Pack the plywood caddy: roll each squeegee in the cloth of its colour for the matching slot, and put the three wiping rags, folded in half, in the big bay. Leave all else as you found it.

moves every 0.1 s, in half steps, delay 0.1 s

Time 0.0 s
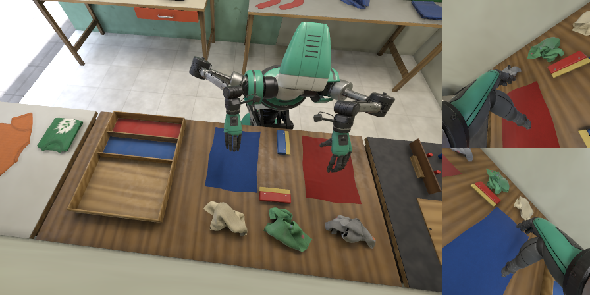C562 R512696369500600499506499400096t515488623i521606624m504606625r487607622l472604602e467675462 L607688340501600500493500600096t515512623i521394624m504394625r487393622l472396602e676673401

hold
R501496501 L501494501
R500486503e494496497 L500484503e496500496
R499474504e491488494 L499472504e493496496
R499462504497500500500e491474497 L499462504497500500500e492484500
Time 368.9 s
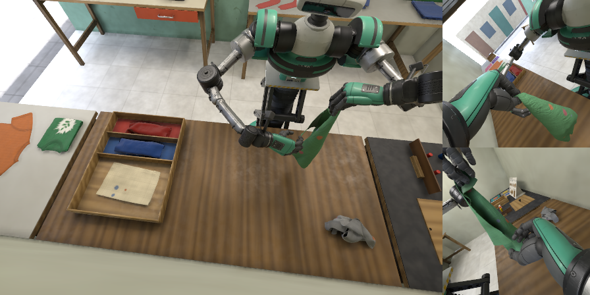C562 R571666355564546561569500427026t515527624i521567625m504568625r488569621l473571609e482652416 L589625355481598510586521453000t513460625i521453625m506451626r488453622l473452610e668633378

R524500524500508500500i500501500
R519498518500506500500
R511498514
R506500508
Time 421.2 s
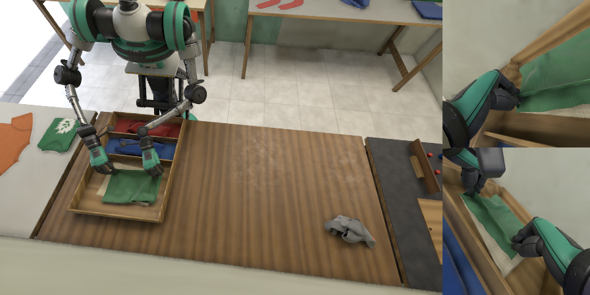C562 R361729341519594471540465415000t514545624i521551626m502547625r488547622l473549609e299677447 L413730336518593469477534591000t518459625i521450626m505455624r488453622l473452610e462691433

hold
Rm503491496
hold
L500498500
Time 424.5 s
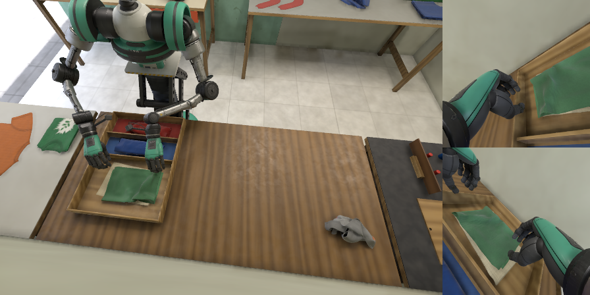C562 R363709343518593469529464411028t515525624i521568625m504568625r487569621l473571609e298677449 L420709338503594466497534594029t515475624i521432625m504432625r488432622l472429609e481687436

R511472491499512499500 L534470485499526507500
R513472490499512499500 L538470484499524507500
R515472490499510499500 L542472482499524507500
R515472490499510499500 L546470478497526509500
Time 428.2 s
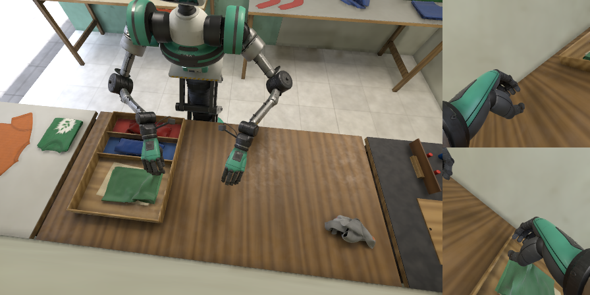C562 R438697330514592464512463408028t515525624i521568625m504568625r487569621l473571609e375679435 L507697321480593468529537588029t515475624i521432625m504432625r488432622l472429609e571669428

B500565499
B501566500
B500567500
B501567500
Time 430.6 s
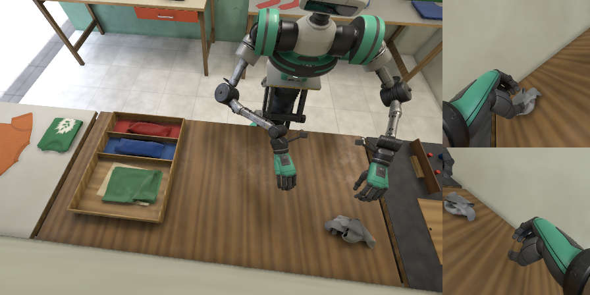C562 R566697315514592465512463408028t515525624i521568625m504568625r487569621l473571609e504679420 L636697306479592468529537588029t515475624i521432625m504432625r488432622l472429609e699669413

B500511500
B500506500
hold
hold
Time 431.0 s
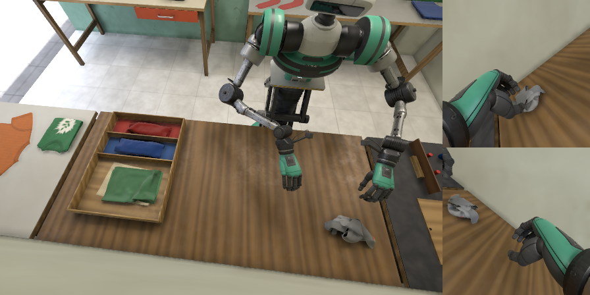C562 R570697315514592465512463408028t515525624i521568625m504568625r487569621l473571609e507679420 L639697305479592468529537588029t515475624i521432625m504432625r488432622l472429609e703669413

hold
hold
hold
L496502493t500502500i500497500m500497500r500497500l500497500
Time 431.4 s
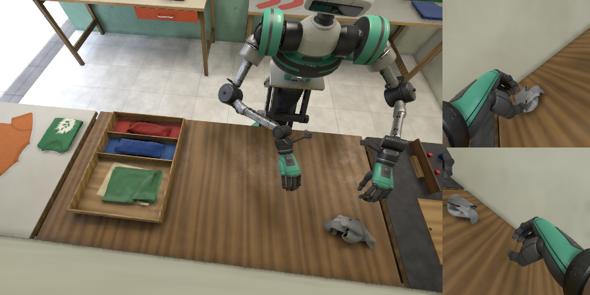C562 R569697315514592465512463408028t515525624i521568625m504568625r487569621l473571609e507679420 L639697306479593468529537588029t515475624i521432625m504432625r488432622l472429609e702669413

L487502487500498500500t500508500i500492500m500492500r500491500l500492500
L479506479500496500500t500512500i500487500m500487500r500489500l500488500
L474510472499496499500m500490500r500490500
L470514465499494499500
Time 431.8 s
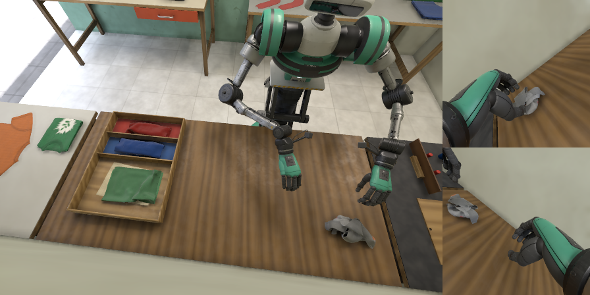C562 R569697315514592464512463408028t515525624i521568625m504568625r487569621l473571609e507679420 L635698302480592468528537589050t515485624i521420625m504420625r488421622l472418610e698672409

L467518459499492499500
L466522458497492500500
L466526461497492500500
L468528464497492500500
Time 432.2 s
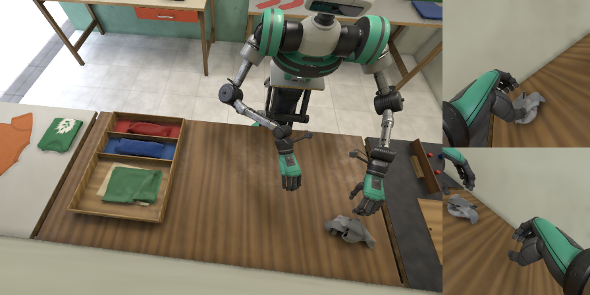C562 R569697315514592465512463408028t515525624i521568625m504568625r487569621l473571609e507679420 L628703293482592466523538590054t515487624i521419625m504419625r488419622l472417610e687675403

L471530466499494499500
L474532466499494499500
L476534468499492499500
L477538469497492500500
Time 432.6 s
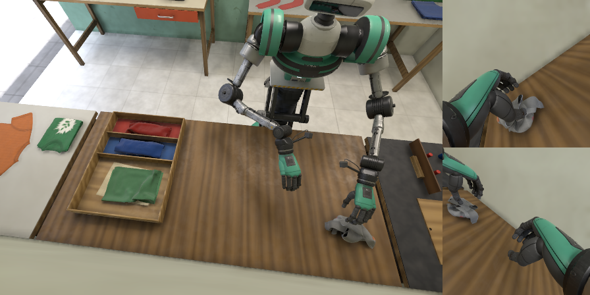C562 R569697315514592464512463408028t515525624i521568625m504568625r487569621l473571609e507679420 L622710286485592464519538590054t515487624i521419625m504419625r488419622l472417610e677678399

L478542471497492500500
L481548473496492499500
L483550478497492497500
L489554486499494499500
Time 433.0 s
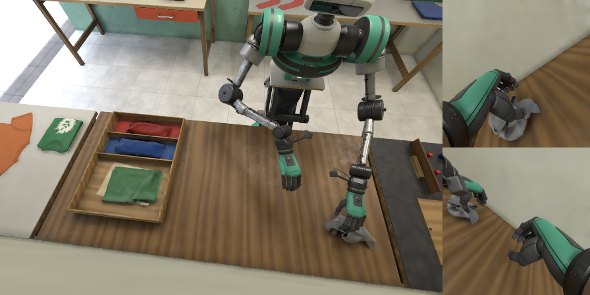C562 R569697315514592465512463408028t515525624i521568625m504568625r487569621l473571609e507679420 L618719280487592462515540590054t515487624i521419625m504419625r488419622l472417610e667679396

L494552492499496499500
L497548497
L499540499
L500532500
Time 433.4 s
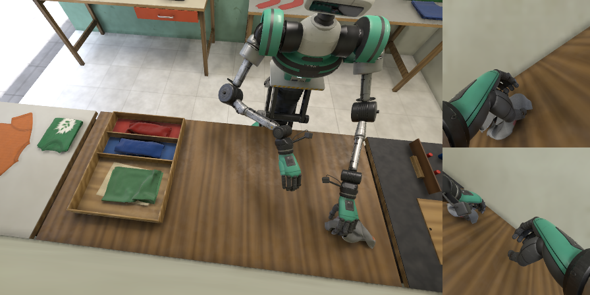C562 R569697315514592465512463408028t515525624i521568625m504568625r487569621l473571609e507679420 L617729279488591461514540590054t515487624i521419625m504419625r488419622l472417610e661680396

L500522500
L500512500
hold
hold
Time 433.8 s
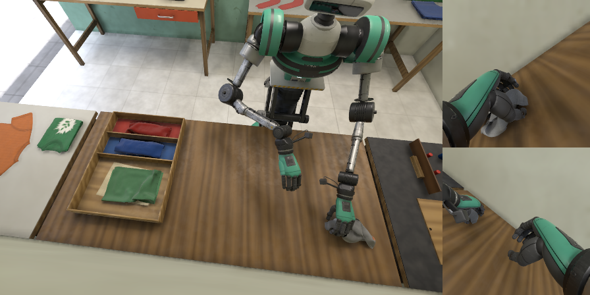C562 R569697315514592465512463408028t515525624i521568625m504568625r487569621l473571609e507679420 L617732279488591461514540590054t515487624i521419625m504419625r488419622l472417610e659680396

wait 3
L501498501
L503498500
hold
hold
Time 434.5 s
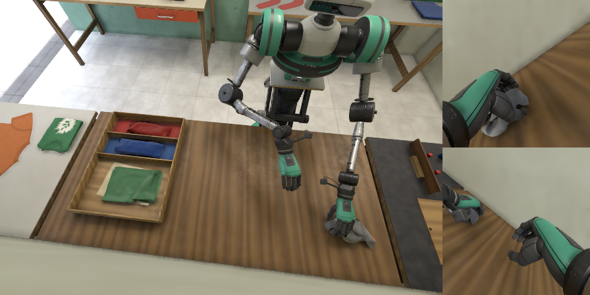C562 R569697315514592465512463408028t515525624i521568625m504568625r487569621l473571609e507679420 L618732279488591461513540590054t515487624i521419625m504419625r488419622l472417610e660680396

hold
L501500501497498500500
L506498503496496501500
L509498503493496502500
L511498503492494500500
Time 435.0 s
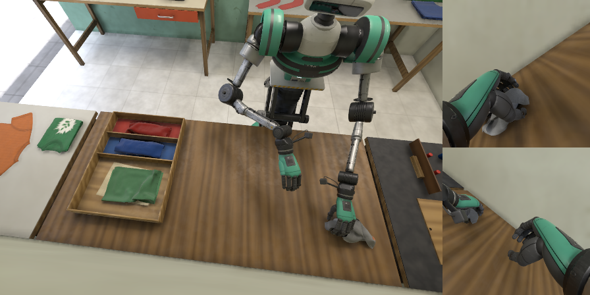C562 R569697315514592465512463408028t515525624i521568625m504568625r487569621l473571609e507679420 L619732279489590458511543590054t515487624i521419625m504419625r488419622l472417610e660682397

L511500503490494502500
L510498501487492502500
L506498497486492500500
L503498494486492500500
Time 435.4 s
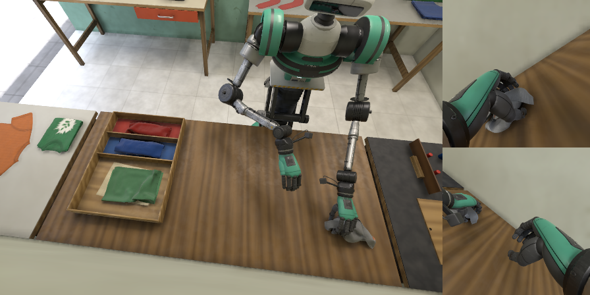C562 R569697315514592465512463408028t515525624i521568625m504568625r487569621l473571609e507679420 L621731279490586450507550586054t515487624i521419625m504419625r488419622l472417610e657685401

L501496487484490502500
L501500487487490502500e453504505
L498500487489492500500e456498499
L497500486490494499500e459494496
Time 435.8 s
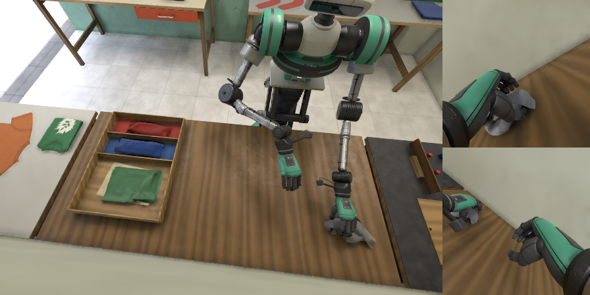C562 R569697315514592464512463408028t515525624i521568625m504568625r487569621l473571609e507679420 L621731276493581442501558581054t515487624i521419625m504419625r488419622l472417610e648686402

L494500489493496499500e462492493
L496500493494496500500e472492495
L499500496e486494497
Lt500502500e493498499
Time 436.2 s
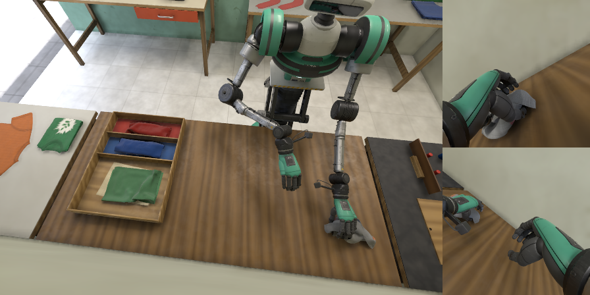C562 R569697315514592464512463408028t515525624i521568625m504568625r487569621l473571609e507679420 L620731274494579439499561579053t515486624i521419625m504419625r488419622l472417610e642685401

hold
Lt501502501
hold
L500500497t501503501
L496500493499500499500
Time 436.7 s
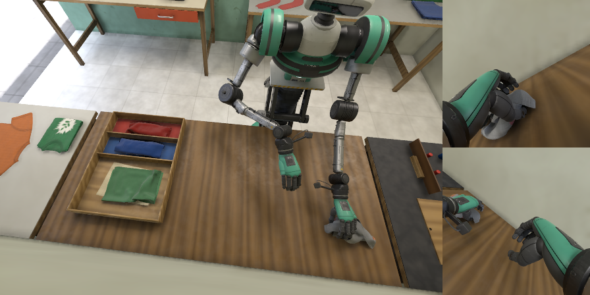C562 R569697315514592464512463408028t515525624i521568625m504568625r487569621l473571609e507679420 L620730274494579439499562579053t515486625i521419625m504419625r488419622l472417610e642684401

L494502492497500500500
L491502492496500499500
L494502492496500499500t500504500
L496502493
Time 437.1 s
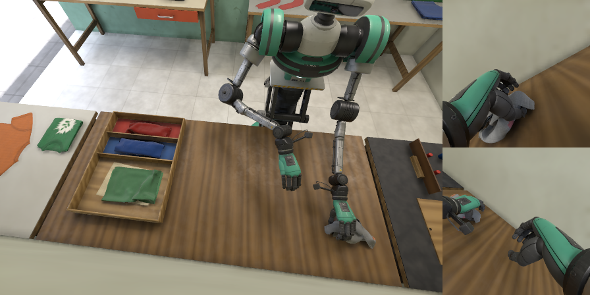C562 R569697315514592464512463408028t515525624i521568625m504568625r487569621l473571609e507679420 L618730272494577437499563578053t515486625i521419625m504419625r488419622l472417610e642682398

L499502496497500500500
hold
Lt501504500
hold
